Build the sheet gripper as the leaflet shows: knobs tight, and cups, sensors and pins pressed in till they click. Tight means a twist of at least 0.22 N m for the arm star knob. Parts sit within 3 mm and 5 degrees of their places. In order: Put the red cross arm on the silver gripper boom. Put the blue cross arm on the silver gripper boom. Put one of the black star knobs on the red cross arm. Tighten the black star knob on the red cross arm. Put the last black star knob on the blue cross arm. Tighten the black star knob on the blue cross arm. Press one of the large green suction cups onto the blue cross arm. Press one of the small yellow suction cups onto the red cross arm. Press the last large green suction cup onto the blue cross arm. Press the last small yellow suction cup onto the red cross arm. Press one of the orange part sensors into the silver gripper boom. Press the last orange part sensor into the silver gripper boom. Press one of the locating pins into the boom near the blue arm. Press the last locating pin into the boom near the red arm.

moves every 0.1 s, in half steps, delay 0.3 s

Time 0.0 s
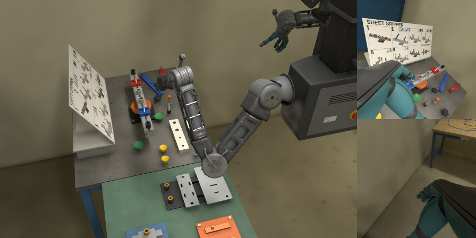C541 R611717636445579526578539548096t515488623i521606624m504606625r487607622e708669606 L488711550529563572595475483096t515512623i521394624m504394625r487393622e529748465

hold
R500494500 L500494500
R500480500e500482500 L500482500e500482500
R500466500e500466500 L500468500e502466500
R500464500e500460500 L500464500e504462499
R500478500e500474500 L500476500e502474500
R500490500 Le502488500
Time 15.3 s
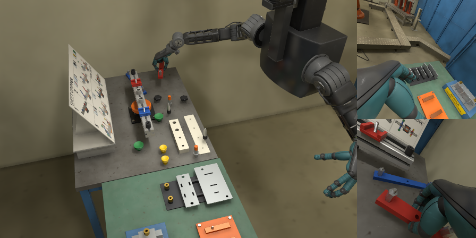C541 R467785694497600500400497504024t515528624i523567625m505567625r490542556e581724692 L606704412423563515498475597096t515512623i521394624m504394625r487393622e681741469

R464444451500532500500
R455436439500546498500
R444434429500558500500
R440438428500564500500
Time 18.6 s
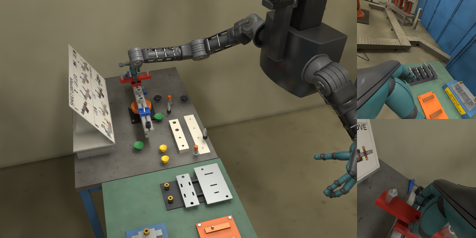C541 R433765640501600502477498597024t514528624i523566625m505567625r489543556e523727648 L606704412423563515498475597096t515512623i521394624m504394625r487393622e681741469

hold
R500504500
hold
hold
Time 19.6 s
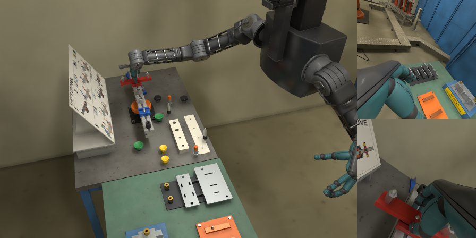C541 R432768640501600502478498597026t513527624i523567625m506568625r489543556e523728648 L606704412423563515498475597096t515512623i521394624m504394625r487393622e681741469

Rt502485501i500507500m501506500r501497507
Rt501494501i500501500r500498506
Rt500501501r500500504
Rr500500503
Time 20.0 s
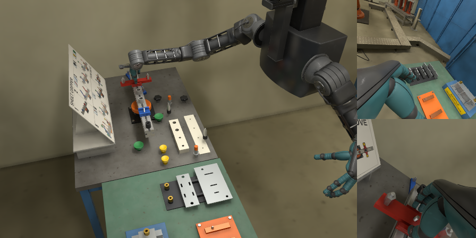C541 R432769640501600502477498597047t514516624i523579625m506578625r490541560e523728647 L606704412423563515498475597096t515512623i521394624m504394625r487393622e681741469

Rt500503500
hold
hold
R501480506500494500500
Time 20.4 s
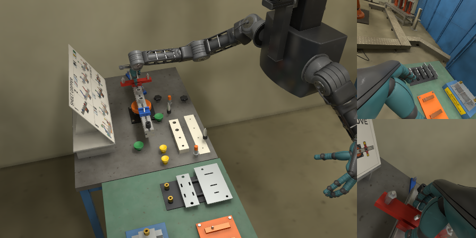C541 R433769640501600502477498597049t515514625i523578625m506579625r490540565e523728647 L606704412423563515498475597096t515512623i521394624m504394625r487393622e681741469

R505460513500484500500
R515452538498462500500e532488581
R526460558498440499500
R535476570500426498500
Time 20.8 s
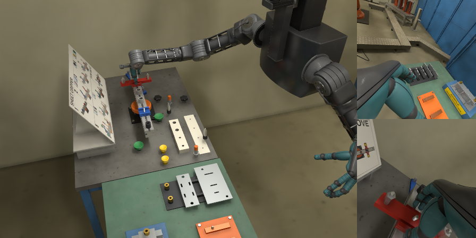C541 R433765641500600502473498596048t515515624i523578625m506579625r490540566e524728650 L606704412423563515498475597096t515512623i521394624m504394625r487393622e681741469

R534492566500424498500
R530508557498428499500e580438611
R526516547498434499500e569430591
R522522542498436499500e566464560
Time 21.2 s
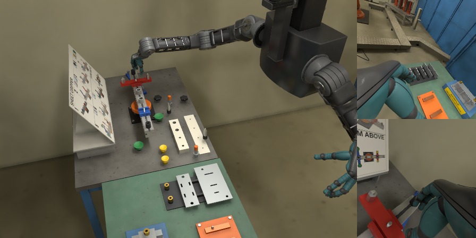C541 R439760654501600502432499573048t515515624i523578625m506579625r490540566e538722675 L606704412423563515498475597096t515512623i521394624m504394625r487393622e681741469

R520530542496432499500e566498538
R521538546496428501500e564508528
R522542550498426500500e553504522
R520546549500428500500
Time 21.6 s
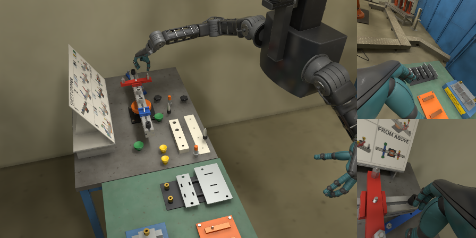C541 R444765664502600500406501533048t515515624i523578625m506579625r490540566e552714689 L606704412423563515498475597096t515512623i521394624m504394625r487393622e681741469

R518550541500430500500
R518554535498432500500
R515556529498440500500
R509556520500450500500
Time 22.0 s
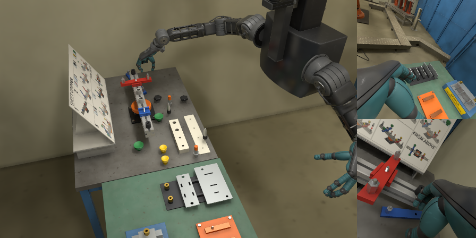C541 R448774673501600500402501482048t515515624i523578625m506579625r490540566e559715692 L606704412423563515498475597096t515512623i521394624m504394625r487393622e681741469

R504540509500468500500
hold
hold
hold
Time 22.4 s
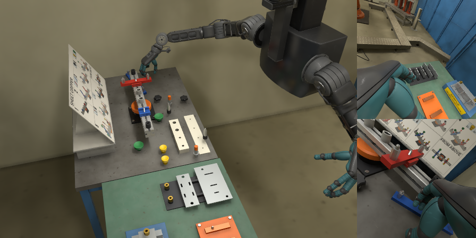C541 R450785677501600499414501449048t515515624i523578625m506579625r490540566e557720689 L606704412423563515498475597096t515512623i521394624m504394625r487393622e681741469

R500500500
B499493500
B496480500
B493464500
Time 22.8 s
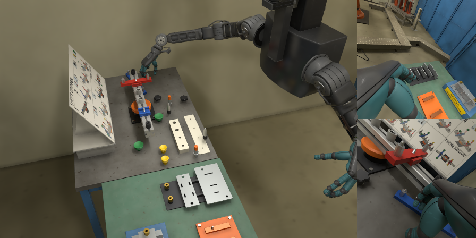C541 R451785678502600499414501448048t515515624i523578625m506579625r490540566e557720688 L606704412423563515498475597096t515512623i521394624m504394625r487393622e681741469

B491452499
B490446499
B490447500
B492456500
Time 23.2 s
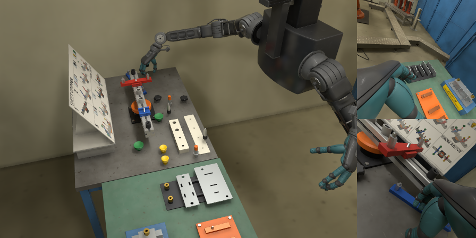C541 R448785690502600499414501448048t515515624i523578625m506579625r490540566e554720701 L603704424424563515499475597096t515512623i521394624m504394625r487393622e678741481

B495470500
B498487500
hold
hold
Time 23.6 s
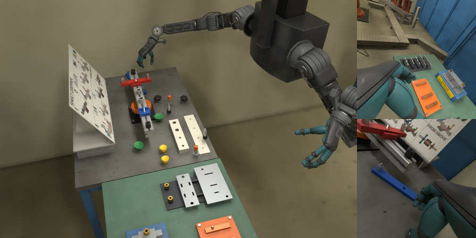C541 R443785710502600499414501449048t515515624i523578625m506579625r490540566e549720719 L597705444423563515498475597096t515512623i521394624m504394625r487393622e673741499

hold
hold
hold
hold
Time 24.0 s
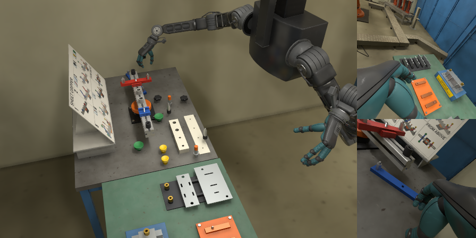C541 R443785709502600499414501448048t515515624i523578625m506579625r490540566e549720720 L598704443423563515498475597096t515512623i521394624m504394625r487393622e673741500

hold
hold
R492482492
R483466479
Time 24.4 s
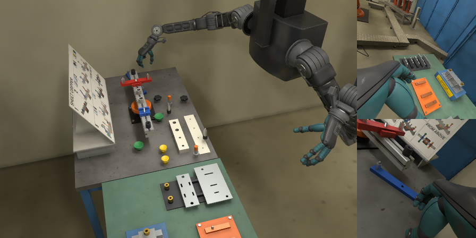C541 R443785709502600499414501448048t515515624i523578625m506579625r490540566e549720720 L598704443423563515498475597096t515512623i521394624m504394625r487393622e673741500

R464462453
R448478430500502500500
R437500416500504500500
R436522419500504500500
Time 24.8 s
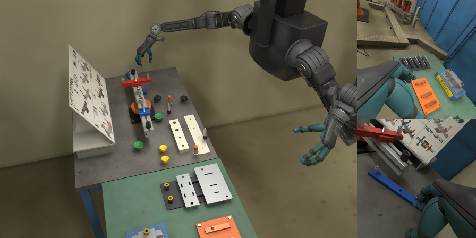C541 R439780704502600499414501448048t515515624i523578625m506579625r490540566e546718719 L598704443423563515498475597096t515512623i521394624m504394625r487393622e673741500

R449532434
R469530454
R486518477500502502500
hold
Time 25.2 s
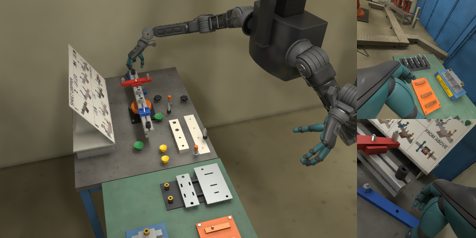C541 R427783688502600499413501450048t515515624i523578625m506579625r490540566e534723709 L598704443423563515498475597096t515512623i521394624m504394625r487393622e673741500

hold
hold
R498522500499500502500
R498544500497500505500
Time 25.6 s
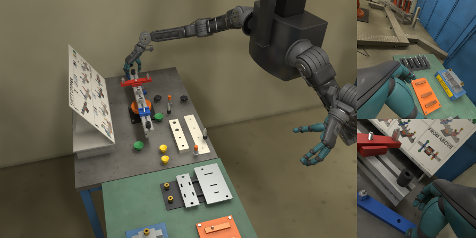C541 R425785685501600499413501451048t515515624i523578625m506579625r490540566e533724707 L598704443423563515498475597096t515512623i521394624m504394625r487393622e673741500

R501558498
R500556500499500502500
R498552500
R498544500
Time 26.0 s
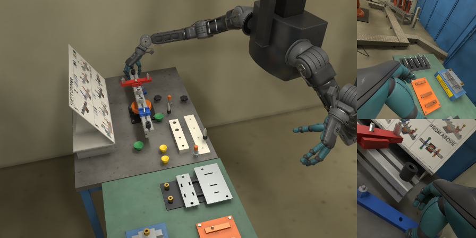C541 R425792685499600498413498451048t515515624i523578625m506579625r490540566e533728704 L598704443423563515498475597096t515512623i521394624m504394625r487393622e673741500

R500526500
hold
hold
hold
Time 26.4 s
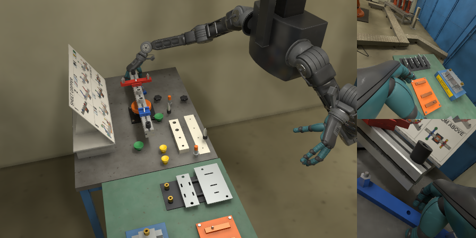C541 R425801684499600497413498450048t515515624i523578625m506579625r490540566e531731700 L598704443423563515498475597096t515512623i521394624m504394625r487393622e673741500

hold
Rt500512500i500489500m500488500
Ri500488500
Rt500511500i500489500m500488500
Rt500501499i500500499m500499499
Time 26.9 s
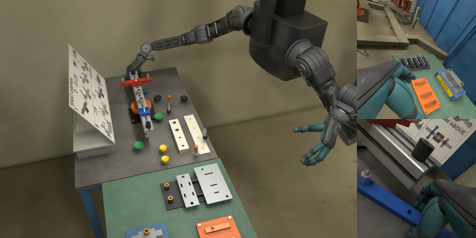C541 R425801684499600497413498450047t515516624i523578625m506578625r490540566e531731700 L598704443423563515498475597096t515512623i521394624m504394625r487393622e673741500

Rt501513496i499496498m499495497r500501498
Rt503529489i498488496m499488494r500500497
Rt504536484i498482494m499483492r500500497
Rt504534485r500500497
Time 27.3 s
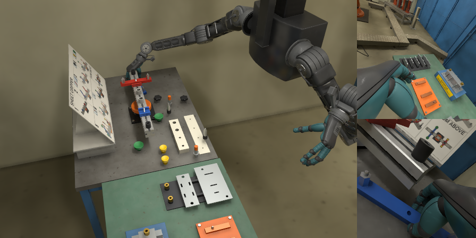C541 R424801684499600497413498451028t515525624i524568625m507568625r490540566e531731700 L598704443423563515498475597096t515512623i521394624m504394625r487393622e673741500

Rt504536484i498480494m499480492r500500497
Rr500500497
Rr500500497
Rm500481492r500501497
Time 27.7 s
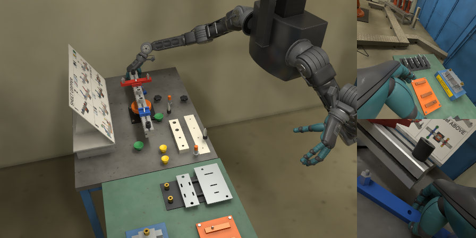C541 R425801684499600497413498450024t515529623i523568624m506568624r490540562e532731700 L598704443423563515498475597096t515512623i521394624m504394625r487393622e673741500

hold
R500500500
Rr500501499
hold
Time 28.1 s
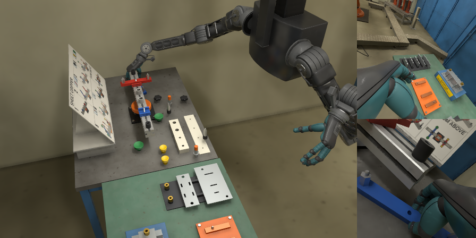C541 R425801684499600497413498450024t515528624i523567625m506567625r490541558e531731700 L598704443423563515498475597096t515512623i521394624m504394625r487393622e673741500

R500496500
R500486500r500501499
R507482513
R516486533
R531482546
R544462545
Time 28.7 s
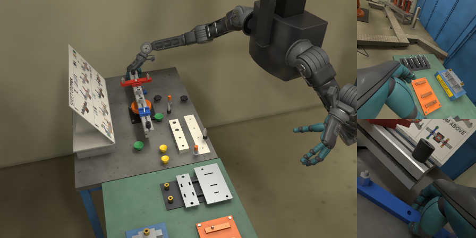C541 R425800684499600497413498451024t515528624i523567625m506567625r490543556e532730702 L598704443423563515498475597096t515512623i521394624m504394625r487393622e673741500

R543444527500496500500
R531440503500490500500
R516454490
R506476492
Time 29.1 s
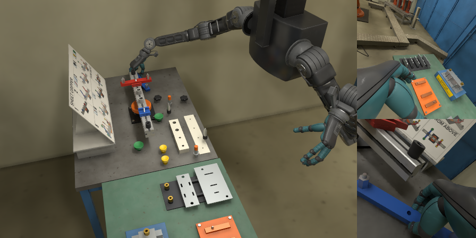C541 R432794693499600498413498451024t515528624i523567625m506567625r490543556e541726712 L598704443423563515499475597096t515512623i521394624m504394625r487393622e673741500

R501492498500498498500
hold
R498498500
R500500500498500500500
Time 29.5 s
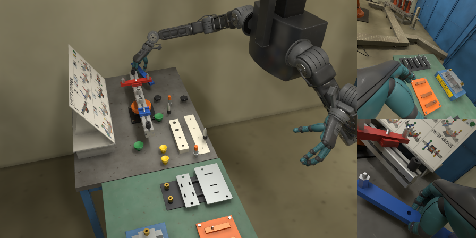C541 R435787692499600498415498447024t515528624i523567625m506567625r490543556e543723715 L598704443423563515498475597096t515512623i521394624m504394625r487393622e673741500

hold
hold
R506478492
R516458480e514470525
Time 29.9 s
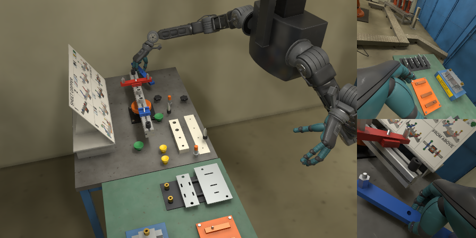C541 R436787692499600497416497446024t515528624i523567625m506567625r490543556e543723715 L598704443423563515498475597096t515512623i521394624m504394625r487393622e673741500

R526440461500492500500
R534432445500484498500
R537428432500478498500
R536428426500474498500
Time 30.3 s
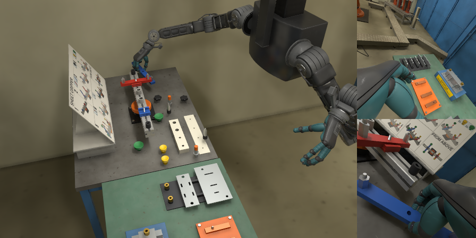C541 R438782690499600497416497446024t515528624i523567625m506567625r490543556e545718719 L598704443423563515498475597096t515512623i521394624m504394625r487393622e673741500

R533430422498470499500
R528430419498470499500
R521434415497468497500
R514438412499466496500
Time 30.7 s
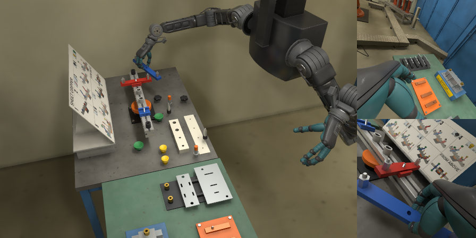C541 R445768676500600497426498433024t515528624i523567625m506567625r490543556e547713722 L598704443423563515498475597096t515512623i521394624m504394625r487393622e673741500

R505448410500466498500e451498475
R499460410498468499500e448534455
R497474402497466497500e444552439
R495482394498466499500
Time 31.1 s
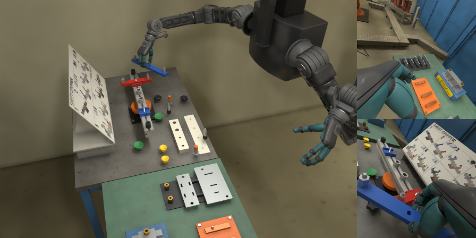C541 R450755658502600497443499418024t515528624i523567625m506567625r490543556e539709720 L598704443423563515498475597096t515512623i521394624m504394625r487393622e673741500

R493488391498464499500
R493496391498464499500
R493502391500464498500
R493508391500466498500
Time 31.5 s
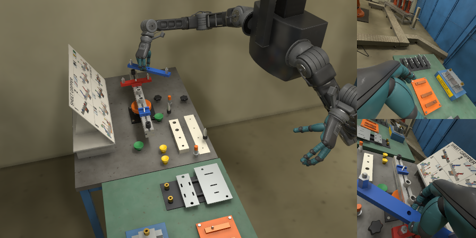C541 R449750637504600497465498406024t515528624i523567625m506567625r490543556e527719706 L598704443424563515498475597096t515512623i521394624m504394625r487393622e673741500

R491510391498466500500
R493512391498468500500
R493514393500470498500
R491516393500472498500
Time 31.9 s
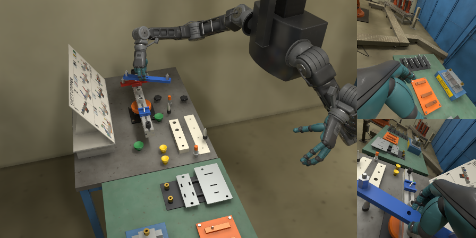C541 R448751614506600497490498400024t515528624i523567625m506567625r490543556e516724686 L598704443424563515498475597096t515512623i521394624m504394625r487393622e673741500

R491518393498474499500
R492520397498476500500
R494518415500482500500
R497512435500488500500
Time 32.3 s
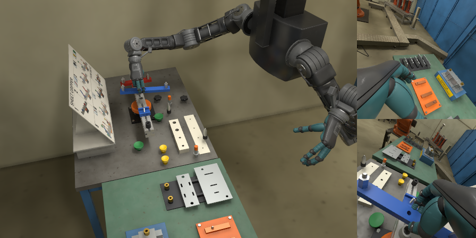C541 R447754591507600498512497401024t515528624i523567625m506567625r490543556e508723664 L598704443424563515498475597096t515512623i521394624m504394625r487393622e673741500

R498508464500494500500
hold
hold
hold
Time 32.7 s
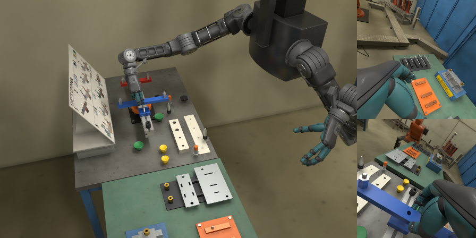C541 R447758575508600499524497403024t515528624i523567625m506567625r490543556e505720650 L598704443424563515498475597096t515512623i521394624m504394625r487393622e673741500

R502508500500498500500
R503518497502498500500
R504520499
R500512500
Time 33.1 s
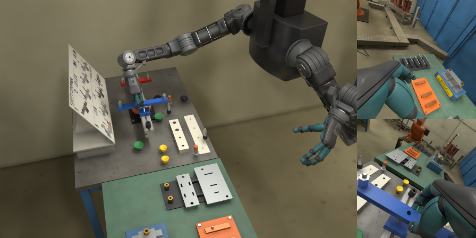C541 R447758574507600499525497403024t515528624i523567625m506567625r490543556e506720649 L598704443423563515498475597096t515512623i521394624m504394625r487393622e673741500

R498508500
R498508500
R500506500
R500502500i498480493
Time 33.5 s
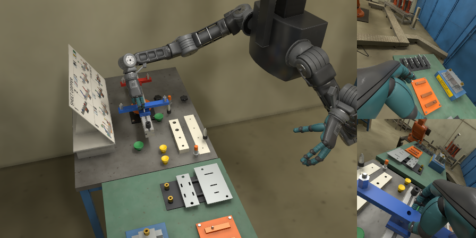C541 R447762574508600499526498403024t515528624i523567625m506567625r490543556e506721649 L598704443423563515498475597096t515512623i521394624m504394625r487393622e673741500

hold
hold
hold
R498506500
